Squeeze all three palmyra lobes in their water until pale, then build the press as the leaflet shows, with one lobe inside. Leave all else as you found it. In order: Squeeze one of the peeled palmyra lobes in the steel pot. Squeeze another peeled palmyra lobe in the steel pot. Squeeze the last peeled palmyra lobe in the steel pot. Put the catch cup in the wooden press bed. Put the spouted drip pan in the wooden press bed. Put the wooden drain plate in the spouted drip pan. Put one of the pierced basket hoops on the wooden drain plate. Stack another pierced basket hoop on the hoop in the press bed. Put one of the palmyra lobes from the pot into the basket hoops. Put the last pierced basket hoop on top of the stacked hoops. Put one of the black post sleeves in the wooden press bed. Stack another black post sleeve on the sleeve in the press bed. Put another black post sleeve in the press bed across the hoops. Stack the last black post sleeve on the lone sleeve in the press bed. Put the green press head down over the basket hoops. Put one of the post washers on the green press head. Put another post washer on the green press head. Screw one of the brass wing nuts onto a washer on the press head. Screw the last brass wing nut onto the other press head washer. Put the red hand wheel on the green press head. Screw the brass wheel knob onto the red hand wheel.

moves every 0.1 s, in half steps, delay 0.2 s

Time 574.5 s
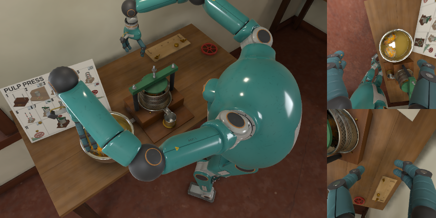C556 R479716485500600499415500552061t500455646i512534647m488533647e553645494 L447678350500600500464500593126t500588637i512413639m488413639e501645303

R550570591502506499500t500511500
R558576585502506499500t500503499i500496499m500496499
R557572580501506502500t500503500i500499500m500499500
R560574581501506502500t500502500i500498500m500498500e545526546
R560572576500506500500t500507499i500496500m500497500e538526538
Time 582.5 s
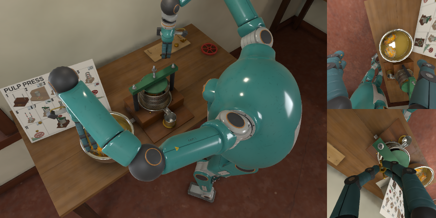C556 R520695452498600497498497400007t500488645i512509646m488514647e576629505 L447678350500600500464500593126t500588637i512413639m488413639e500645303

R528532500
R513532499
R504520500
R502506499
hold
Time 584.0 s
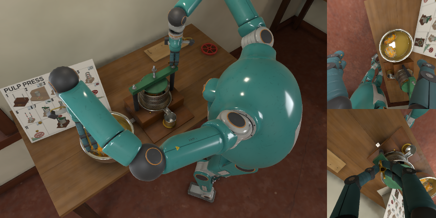C556 R527704451500600499498499400006t500488645i512508646m488513647e576630506 L447678350500600500464500593126t500588637i512413639m488413639e501645303

R498500501
hold
hold
R500502500
hold
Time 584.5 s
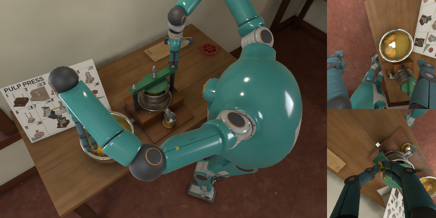C556 R527704451500600499498499400006t500488645i512508646m488513647e576630506 L447678350500600500464500593126t500588637i512413639m488413639e501645303

R500504500
hold
hold
hold
hold
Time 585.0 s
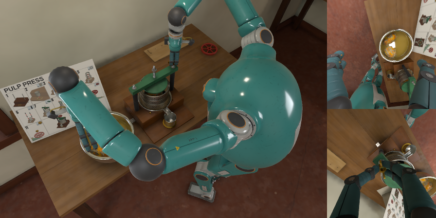C556 R527704451500600499498499400006t500488645i512508646m488513647e576630506 L447678350500600500464500593126t500588637i512413639m488413639e501645303

R500500500
hold
R500500500
R499498498
hold
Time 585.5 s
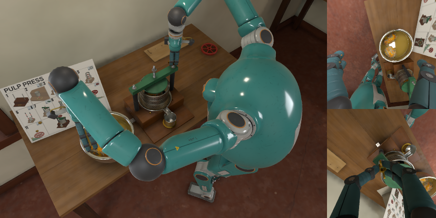C556 R527704451500600499498499400006t500488645i512508646m488513647e576630506 L447678350500600500464500593126t500588637i512413639m488413639e501645303

R499502498
R499504498
R499506498i500494498
hold
R498502501
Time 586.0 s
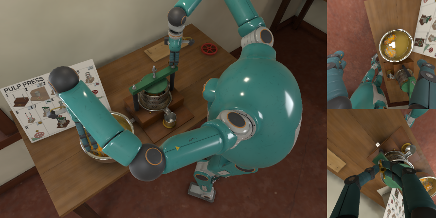C556 R527704451500600499498499400006t500488645i512508646m488513647e576630506 L447678350500600500464500593126t500588637i512413639m488413639e501645303

R497500502
R498500501
R500502500
R498504501
R498506501
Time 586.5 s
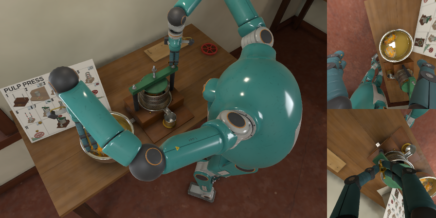C556 R527704451500600499498499400006t500488645i512508646m488513647e576630506 L447678350500600500464500593126t500588637i512413639m488413639e501645303

hold
R499504503
R499502503
hold
hold
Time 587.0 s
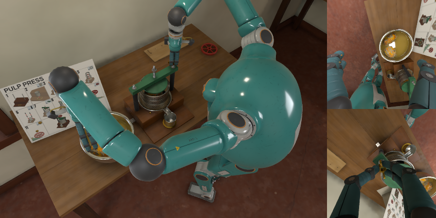C556 R527704451500600499498499400006t500488645i512508646m488513647e576630506 L447678350500600500464500593126t500588637i512413639m488413639e501645303

R500504500
hold
hold
R501502502
hold
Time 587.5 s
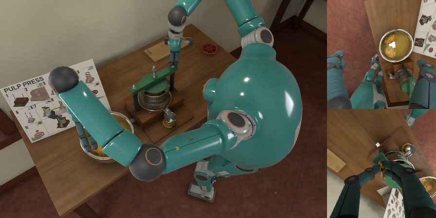C556 R527704451500600499498499400006t500488645i512508646m488513647e576630506 L447678350500600500464500593126t500588637i512413639m488413639e501645303

R503500501
R502498499
R499496498
R499500498
R499504498
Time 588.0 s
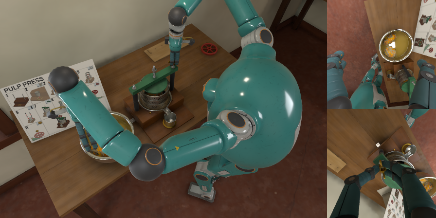C556 R527704451500600499498499400006t500488645i512508646m488513647e576630506 L447678350500600500464500593126t500588637i512413639m488413639e501645303

hold
R500504500
R500504500
R498504501
R498504501
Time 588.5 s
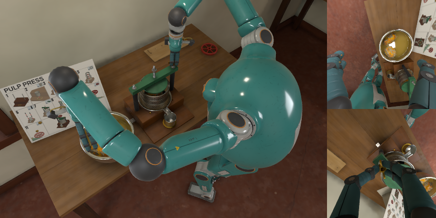C556 R527705451500600499498499400006t500488645i512508646m488513647e576631506 L447678350500600500464500593126t500588637i512413639m488413639e501645303

R500506500
hold
R500504500
R500504500
R500504500
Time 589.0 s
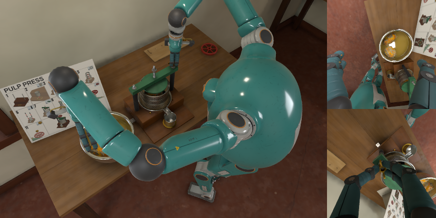C556 R527706451500600499498499400006t500488645i512508646m488513647e576631507 L447678350500600500464500593126t500588637i512413639m488413639e501645303

R499504498
R499504498
R500504500
R498504501
R498504501
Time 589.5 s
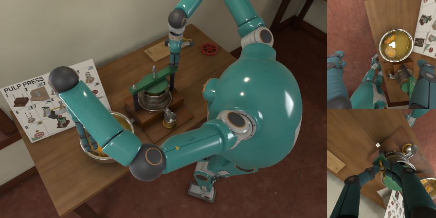C556 R527707451500600499498499400006t500488645i512508646m488513647e575631507 L447678350500600500464500593126t500588637i512413639m488413639e501645303

R499504498
hold
R500506500
hold
hold
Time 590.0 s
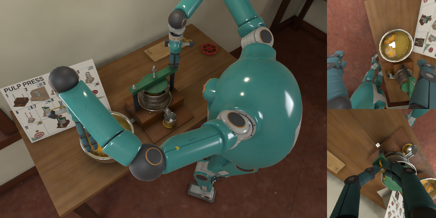C556 R527708451500600499498499400006t500487645i512508646m488512646e575632507 L447678350500600500464500593126t500588637i512413639m488413639e501645303

hold
R500504500
hold
R500500500
hold
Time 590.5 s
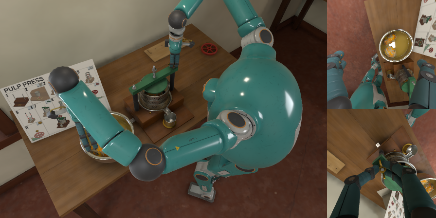C556 R527707451500600499498499400006t500487645i512508646m488512646e575632507 L447678350500600500464500593126t500588637i512413639m488413639e501645303

hold
L500500500
hold
hold
hold
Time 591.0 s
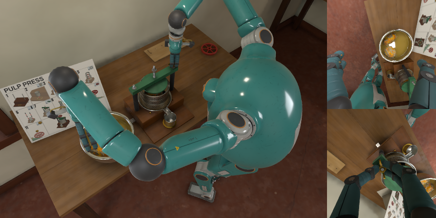C556 R527707451500600499498499400006t500487645i512508646m488512646e575632507 L447678350500600500464500593126t500588637i512413639m488413639e501645303

R500502500
hold
hold
R500504500
hold
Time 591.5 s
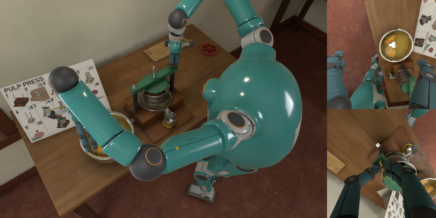C556 R527707451500600499498499400006t500487645i512508646m488512646e575632507 L447678350500600500464500593126t500588637i512413639m488413639e501645303

R500502500
hold
hold
Rt500508497i500497499m500492497
Rt500502499i500499499m500498499
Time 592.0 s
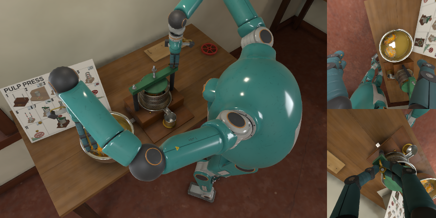C556 R527707451500600499498499400006t500487645i512508646m488512646e575632507 L447678350500600500464500593126t500588637i512413639m488413639e501645303

Rt500499500i500501500m500501500
Rt500498500i500503500m500502500
Rt500497500i500504500m500503500
Rt500495500i500508500m500505500
Rt500486500i500520501m500515500
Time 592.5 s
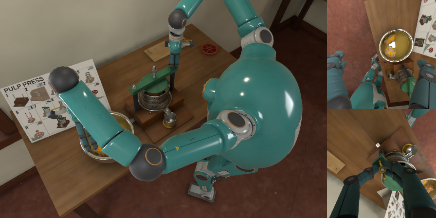C556 R528708451500600499498499400011t500485646i512509646m488515646e575632507 L447678350500600500464500593126t500588637i512413639m488413639e501645303

Rt500484500i500525500m500518500
Ri500516500m500512500
Ri500507500m500505500
hold
Ri500499500
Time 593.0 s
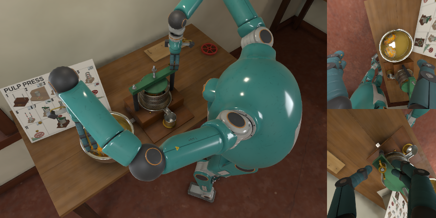C556 R528708451500600499498499400046t500468646i512532646m488531647e575632507 L447678350500600500464500593126t500588637i512413639m488413639e501645303

R499500498
R499496494
R499494489
R500492488
R505494488
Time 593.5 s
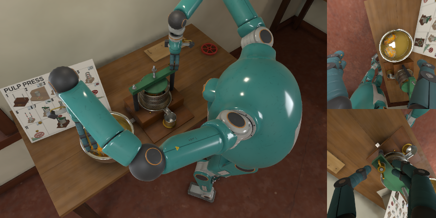C556 R527707450500600499498499400047t500468646i512531646m488531647e575632506 L447678350500600500464500593126t500588637i512413639m488413639e501645303

R517496486
R528500480
R525500472
R515500466
R499500462
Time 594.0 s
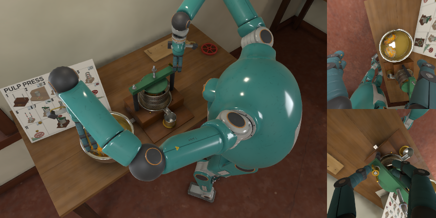C556 R532706446500600499498499400048t500467646i512531646m488531647e574630505 L447678350500600500464500593126t500588637i512413639m488413639e501645303

R486500464t500503499e472492472
R474500471e473494474
R465500483t500504499e475502480
R461502500t500504499e482510492
R462500515e491510501
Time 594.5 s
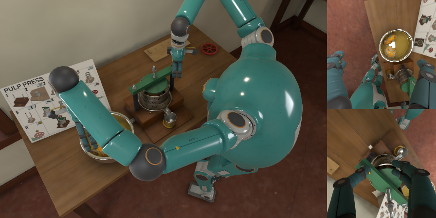C556 R528706438500600499498499400047t500467645i512531646m488531647e567629499 L447678350500600500464500593126t500588637i512413639m488413639e501645303

R472502528e501510509
R483500535e512506516
R497504539t500498501e520506523
R510502538t500497501
R524502530t500495501
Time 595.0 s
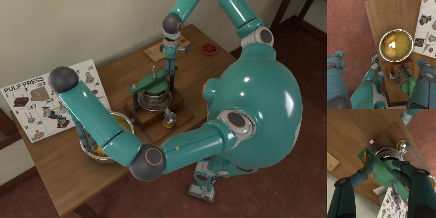C556 R522706444500600499498499400042t500472644i512531646m488531647e568631501 L447678350500600500464500593126t500588637i512413639m488413639e501644303

R534502520t500495501
R540500505t500495501
R538500490t500496501
R530500476
R520500466
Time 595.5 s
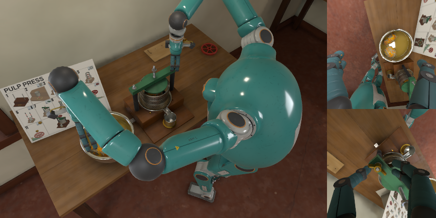C556 R530707448500600499498499400048t500466646i512531646m488531647e575631506 L447678350500600500464500593126t500588637i512413639m488413639e501645303

R505500460t500501500e478488473
R492500461t500502500e474488471
R477500467t500504500
R466500478
R461502492t500506499
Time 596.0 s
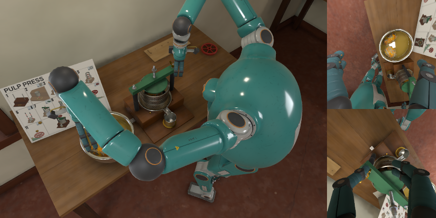C556 R530707439500600499498499400051t500463646i512531646m488531647e569628500 L447678350500600500464500593126t500588637i512413639m488413639e501645303

R458500508
R467500523t500502499
R478500534
R492502539
R506502538t500497500
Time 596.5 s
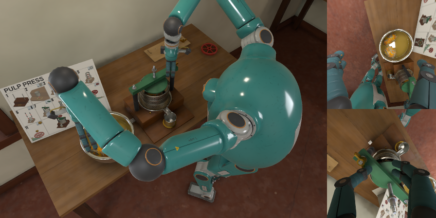C556 R522707442500600499498499400043t500471645i512531646m488531647e567631500 L447678350500600500464500593126t500588637i512413639m488413639e501645303

R520502535t500496501e530498524
R530502524t500495501e533496521
R538502510e528494516
R539504496t500496501e517492506
R533498481e508490498
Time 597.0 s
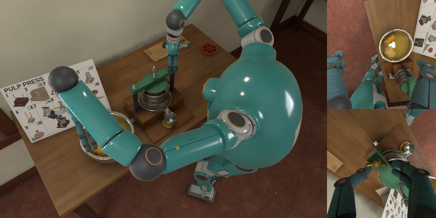C556 R527707449500600499498499400046t500468645i512531646m488531647e573631505 L447678350500600500464500593126t500588637i512413639m488413639e501645303

R523498468
R512502461t500501499
R496496461t500503499
R482500464t500504499
R471500473t500506499
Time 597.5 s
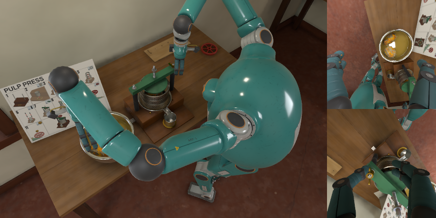C556 R532707441500600499498499400051t500463646i512531646m488531647e571629502 L447678350500600500464500593126t500588637i512413639m488413639e501645303

R464500486t500506499
R460500502t500506499
R463500516t500504500
R473502529e504504507
R487502537
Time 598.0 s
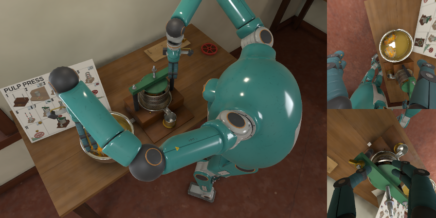C556 R523707439500600499498499400044t500471645i512531646m488531647e566631499 L447678350500600500464500593126t500588637i512413639m488413639e501645303

R500502539t500497501
R515502538t500496501
R526502529t500494501
R537502516t500494501
R539502500t500494500
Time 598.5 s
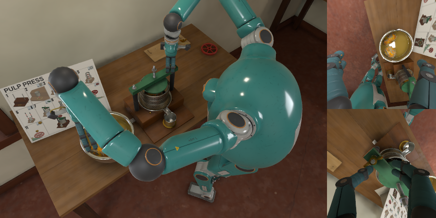C556 R524707448500600499498499400043t500471645i512531646m488531647e571632504 L447678350500600500464500593126t500588637i512413639m488413639e501645303

R535500485t500496500
R528500472
R517500465e487488482
R503500461t500502500e480484472
R488500463t500503500
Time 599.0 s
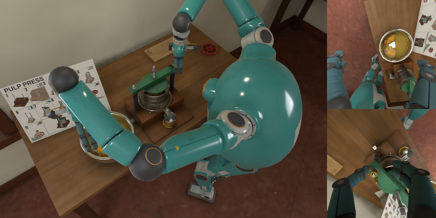C556 R532708444500600499498499400050t500464646i512531646m488531647e573630504 L447678350500600500464500593126t500588637i512413639m488413639e501645303

R475500468t500505500
R464498481t500506500
R460500495
R463500512t500505499
R468502525
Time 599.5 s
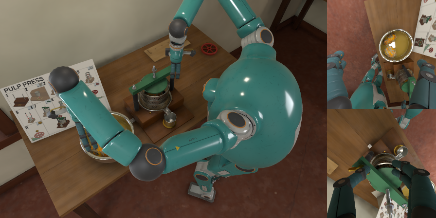C556 R526707438500600499498499400046t500468646i512531646m488531647e566630498 L447678350500600500464500593126t500588637i512413639m488413639e501645303

R481502536
R495502540t500499500
R510502538t500497501
R522502531t500495501e530498524
R533502521t500494501e530492520
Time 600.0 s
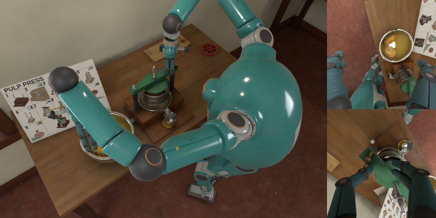C556 R522708446500600499498499400041t500473645i512531646m488531647e569632503 L447678350500600500464500593126t500588637i512413639m488413639e501645303

R537500509t500494501
R537502493
R531500482t500497500
Rt500499500
R503500498t500501500
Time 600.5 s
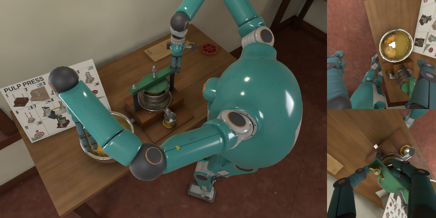C556 R531708447500600499499499400049t500465646i512531646m488531647e574631506 L447678350500600500464500593126t500588637i512413639m488413639e501644303

R487502514
R480506525t500503500
R478510526
R481510520
R490506510
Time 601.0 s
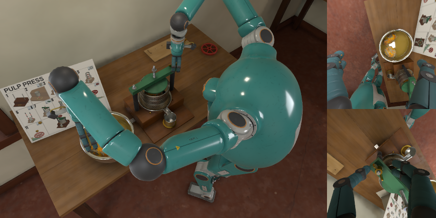C556 R528709450500600499498499400048t500466646i512531646m488531647e574633507 L447678350500600500464500593126t500588637i512413639m488413639e501644303

hold
hold
Rt500503499i500499500m500498500
Rt500506499i500495500m500495500
hold
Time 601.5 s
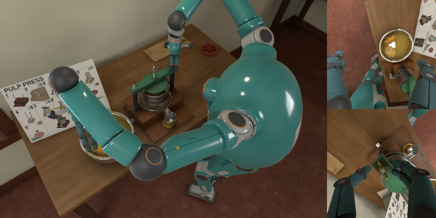C556 R527710452500600499498499400047t500467646i512531646m488531647e574633507 L447678350500600500464500593126t500588637i512413639m488413639e501644303

Rt500505500i500495500m500495500
Rt500504500i500495500m500495500
Rt500504500i500495500m500495500
Rt500504500i500495500m500495500
Rt500504500i500495500m500495500
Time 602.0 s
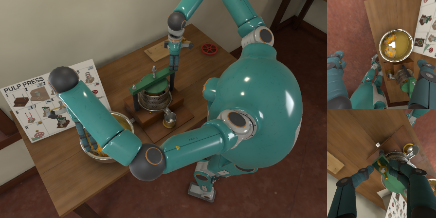C556 R527710452500600499498499400032t500475645i512524646m488524647e574633507 L447678350500600500464500593126t500588637i512413639m488413639e501644303

Rt500504500i500495500m500495500
Rt500504500i500495500m500495500
Rt500504500i500495500m500495500
Rt500504500i500495500m500495500
Rt500504500i500495500m500500499
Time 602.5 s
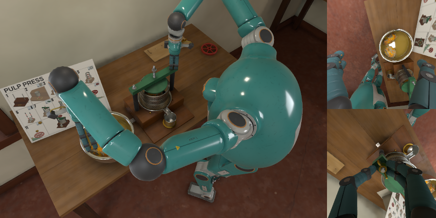C556 R527710452500600499498499400020t500481645i512517646m488518647e574633507 L447678350500600500464500593126t500588637i512413639m488413639e501644303

Rt500504500i500495500m500501499
Rt500504500i500495500
Rt500504500i500499500
Rt500504501i500501500
Rt500506498i500493498m500496499
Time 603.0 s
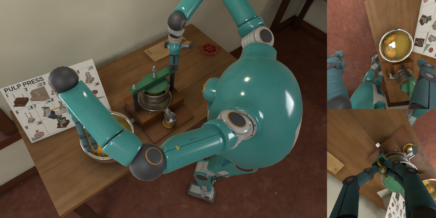C556 R527710452500600499498499400013t500486645i512513647m488518646e574633507 L447678350500600500464500593126t500588637i512413639m488413639e501644303

Rt500514493i500485494m500488496
Rt500518489i500481491m500484494
Rt500517491i500483493m500486495
Rt500518491i500482493m500485495
Rt500521489i500481492m500484494
